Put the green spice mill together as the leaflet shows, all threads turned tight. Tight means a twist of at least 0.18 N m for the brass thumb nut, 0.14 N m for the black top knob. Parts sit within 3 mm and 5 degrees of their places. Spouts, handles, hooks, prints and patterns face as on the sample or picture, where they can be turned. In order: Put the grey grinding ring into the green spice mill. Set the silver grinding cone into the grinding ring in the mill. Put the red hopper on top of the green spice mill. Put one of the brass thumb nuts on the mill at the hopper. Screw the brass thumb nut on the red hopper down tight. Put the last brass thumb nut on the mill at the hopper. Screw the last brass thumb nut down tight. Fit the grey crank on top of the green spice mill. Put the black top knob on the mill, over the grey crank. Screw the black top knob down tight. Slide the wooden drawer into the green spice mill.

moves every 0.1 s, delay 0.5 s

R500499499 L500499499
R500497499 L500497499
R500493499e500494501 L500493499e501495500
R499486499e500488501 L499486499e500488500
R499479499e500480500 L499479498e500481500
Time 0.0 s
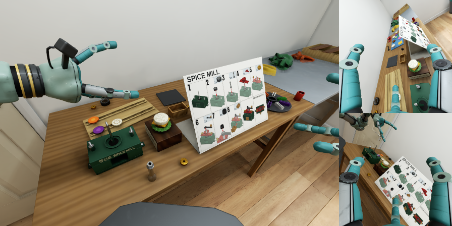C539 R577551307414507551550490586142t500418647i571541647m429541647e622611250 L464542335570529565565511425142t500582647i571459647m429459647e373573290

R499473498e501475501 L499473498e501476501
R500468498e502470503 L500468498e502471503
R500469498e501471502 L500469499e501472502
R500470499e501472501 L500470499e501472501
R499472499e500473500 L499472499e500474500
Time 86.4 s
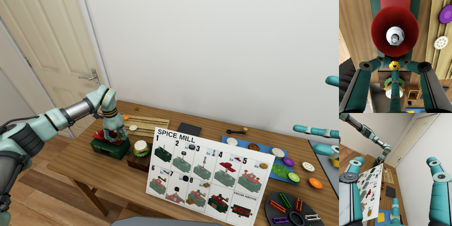C539 R577552306414507551550490586142t500418647i571541647m429541647e622612249 L435637369500600500479500598022t500517647i518490646m484490647e396577310

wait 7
L500500498500501500500t500494497i494504497m506505497
L499500498500503500500t500499499i499501499m501501499
L499500497500505501500t500501500i501500500m499499500
L499500496500508502500t500502500i502499500m498499500
L499500495500511503500t500503500i503498500m497498500
L499500494500514503500t500506500i505497500m495497500
L499499494501516503500t500515499i512493500m489493500
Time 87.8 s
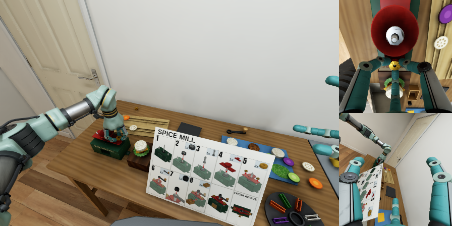C539 R577552306414507551550490586142t500418647i571541647m429541647e622612249 L435637369500600500480500598022t500517647i518490646m484490646e396577310

L498499493501517503500t500522498i515492500m486492500
L498499493501518504500t500516499i510494500
L498499493500518504500t500506500
L499499494500518504500t500499501
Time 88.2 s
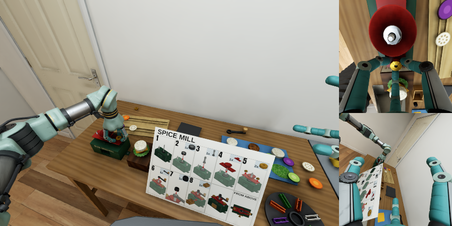C539 R577552306414507551550490586142t500418647i571541647m429541647e622612249 L435637367497600500492500600030t500522647i521488646m480488646e395576310

L500499493500516504500
L505500487500511502500
L510500480500506501500t500499500
L507499474
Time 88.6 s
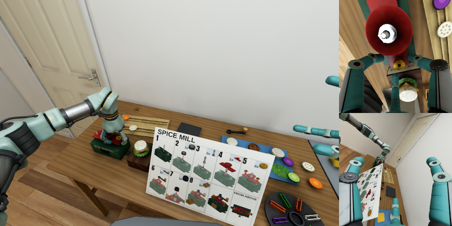C539 R577552306414507551550490586142t500418647i571541647m429541647e622612249 L435638366493600502513499599063t500541646i533481646m467481646e394574310

L499499472i500500501
L486499477
L477499486
L473499500t500497500
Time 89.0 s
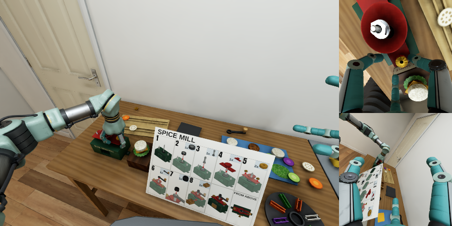C539 R577552306414507551550490586142t500418647i571541647m429541647e622612249 L435638363490599503528500596062t500540647i533481646m467480646e394573309

L473499513
L484499523
L497499527t500504500
L513499523t500506500
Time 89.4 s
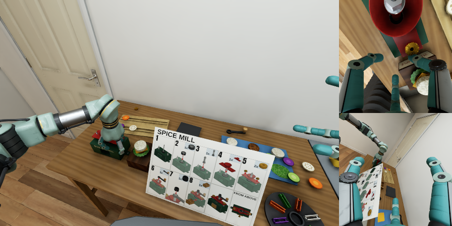C539 R577552306414507551550490586142t500418647i571541647m429541647e621612249 L434638354490599503530500596062t500539647i534480647m467480646e387574305

L524499514t500507501
L528499500t500507501
L526498487t500503501
L513498477
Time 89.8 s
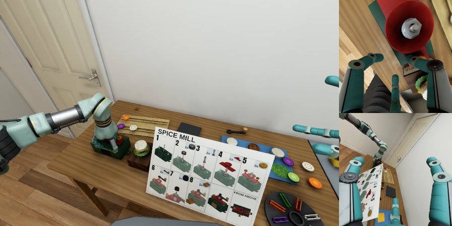C539 R577552307414507551550490586142t500418647i571541647m429541647e622612250 L428638360490599503528500596058t500533646i534481647m467480646e388573305

L500498473t500498500
L485499478t500497500
L477500486
L474500501t500497499
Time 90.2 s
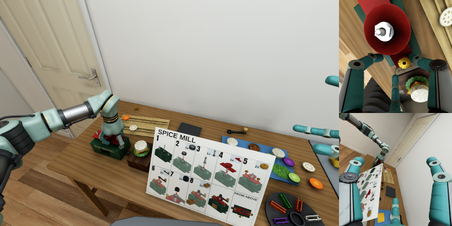C539 R577552306414507551550490586142t500418647i571541647m429541647e622612248 L436638361490599503528500596064t500542647i534481647m467480646e393573308

L474500513
L485499523
L497499527t500505501
L512499523
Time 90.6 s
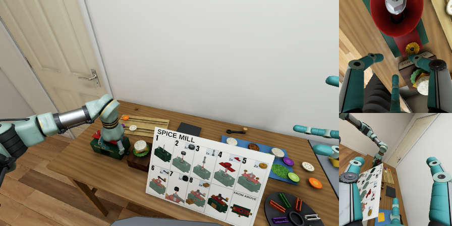C539 R577552306414507551550490586142t500418647i571541647m429541647e622612249 L434638354491599503529500596062t500539647i534481647m467480646e388573305

L523499515t500508502
L528499500t500507502
L526498487t500504501e509506505
L514498476t500501500e497507496
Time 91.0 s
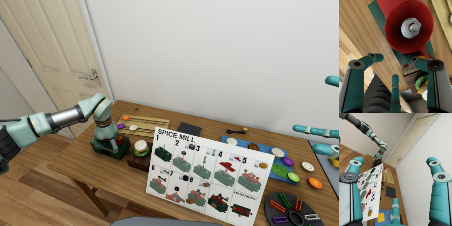C539 R577552307414507551550490586142t500418647i571541647m429541647e622612250 L428638360490599503528500596058t500533645i534481647m467480646e388572306

L500498473t500498499
L486499478t500497499
L477499487
L474500501t500497500
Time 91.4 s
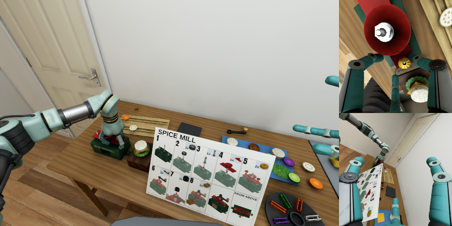C539 R577552306414507551550490586142t500418647i571541647m429541647e622612248 L436638361490599503528500596064t500542647i534481647m467480646e393573308

L474499513
L485500523
L497499527t500505501
L513500523t500506501
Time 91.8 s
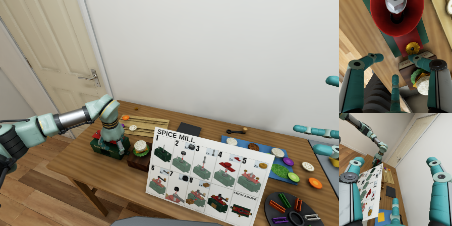C539 R577552306414507551550490586142t500418647i571541647m429541647e622612249 L434638354490599503529500596062t500539646i534481647m467480646e388574305

L522499516t500509501
L521499508t500508501
hold
Lt500500501
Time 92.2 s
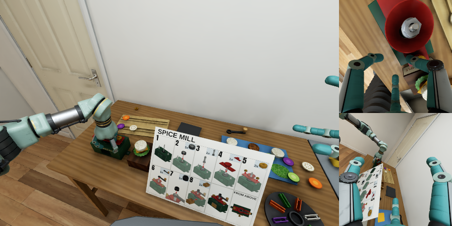C539 R577552307414507551550490586142t500418647i571541647m429541647e622612250 L428638360490599503528500596058t500533645i534481647m467480646e388573305

Lt500497500
hold
hold
hold
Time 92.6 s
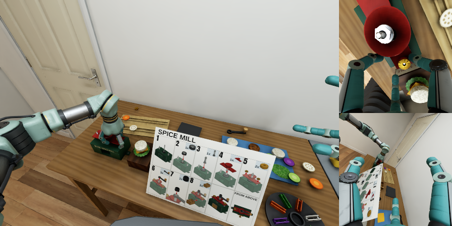C539 R577552306414507551550490586142t500418647i571541647m429541647e622612249 L434638363490599503528500596064t500542647i534481647m467480646e393573308

hold
L499499499
hold
hold
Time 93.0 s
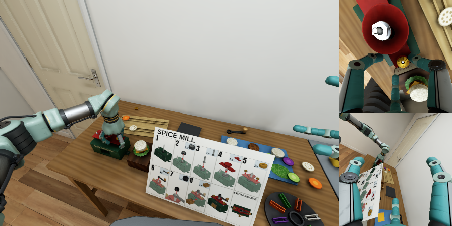C539 R577552306414507551550490586142t500418647i571541647m429541647e622612249 L434638364490599503528500596062t500540647i534481647m467480646e393573309

hold
hold
L507499492
L512499484
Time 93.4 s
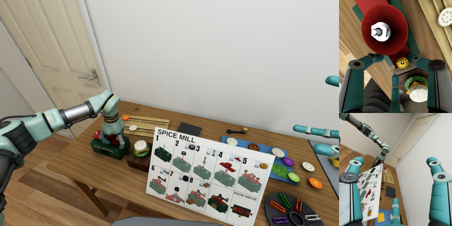C539 R577552306414507551550490586142t500418647i571541647m429541647e622612249 L434638364490599503528500596062t500539647i534481647m467480646e393573309

L510499476
L500499473
L486499477t500498499
L476499485t500496499
L472499499t500497499
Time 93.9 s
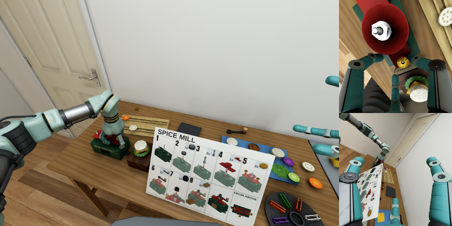C539 R577552306414507551550490586142t500418647i571541647m429541647e622612249 L436638362490599503528499596063t500541647i534481647m467480646e393574309

L472499513t500498500
L484500523
L498500527t500503501
L513499522t500505501
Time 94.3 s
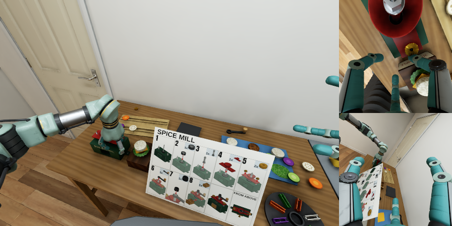C539 R577552306414507551550490586142t500418647i571541647m429541647e621612249 L434638354491599503530500596062t500539646i534481647m467480646e387574305

L523498513t500506501
L527498499t500506501
L524498486
L513498477
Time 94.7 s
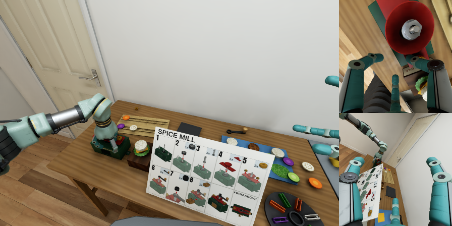C539 R577552307414507551550490586142t500418647i571541647m429541647e622612250 L428638360490600503528500596059t500534646i534481647m467480646e388573305

L500499473t500499500
L486499478t500498500
L476500486t500497499
L473500500t500496499
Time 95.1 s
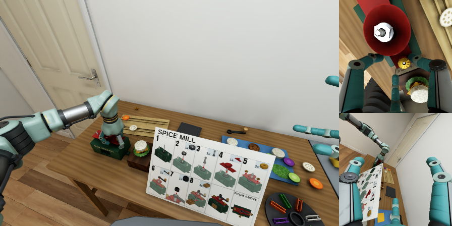C539 R577552306414507551550490586142t500418647i571541647m429541647e622612249 L436638362490599503528500596064t500542647i534481647m467480646e393573308

L471500513
L483500523t500501501
L495499527t500504501
L503499521t500505501
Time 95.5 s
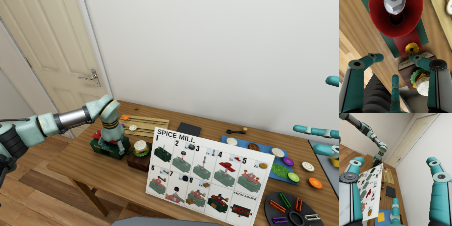C539 R577552306414507551550490586142t500418647i571541647m429541647e621612249 L435638354491600503530500595063t500541647i534481647m467480646e388574305

Lt500507501
Lt500505501
hold
hold
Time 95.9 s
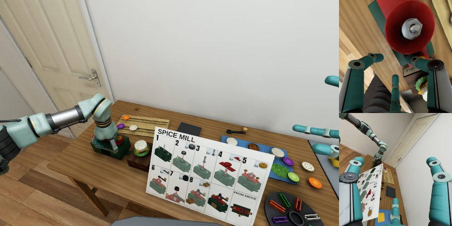C539 R577552307414507551550490586142t500418647i571541647m429541647e622612250 L428638360490599503528500596058t500534645i534481647m467480646e388573305

Lt500499500
hold
L501499500t500498500
L504499499
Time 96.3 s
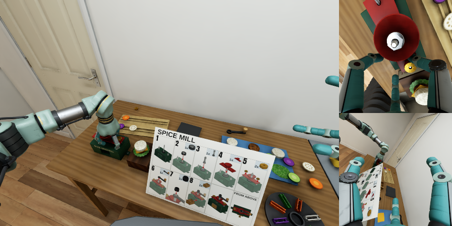C539 R577552306414507551550490586142t500418647i571541647m429541647e621612249 L429638362490599503528500596063t500541647i534481647m467480646e389573306

L506499499
L507499498
L508499498
L509499498
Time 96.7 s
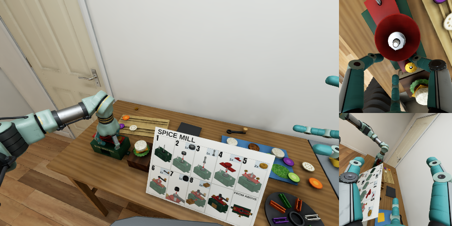C539 R577552306414507551550490586142t500418647i571541647m429541647e622612249 L429638363490599503528500596062t500540647i534481647m467480646e390573307

L509499498t500499499
L509499497t500498499
L509499496t500497499
L508499494t500496499
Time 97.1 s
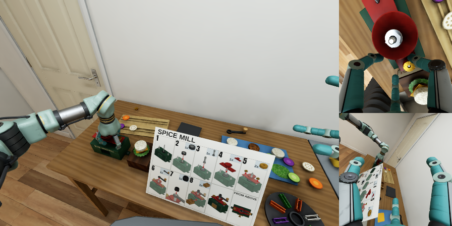C539 R577552306414507551550490586142t500418647i571541647m429541647e622612249 L431638363490599503528499596062t500540647i534481647m467480646e391573307

L507499493t500495499
L505499492
L504499492t500494499
L503499491500500500500t500493499
